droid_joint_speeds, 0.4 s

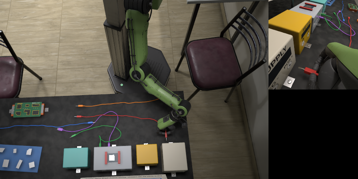R joints 13 34 67 -95 151, 398 -551 33, 29 -29 -91, -89 -43 -15, 1, tips 19 34 106, 19 56 108, 7 46 62, -10 44 56. Torso joints 754. Base. Camera 385 -893 1471, -16 34 -93, 92 40 -2

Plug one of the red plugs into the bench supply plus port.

[0.05, 0.02, -0.17, 0.20, -0.10, 1.00, 0.000, 0.000, 0.000, 0.000, 0.000, 0.000, 0.000, 0.000, 0.000, 0.000, 0.000, 0.000, 0.000, 0.000, 0.000, 0.000]
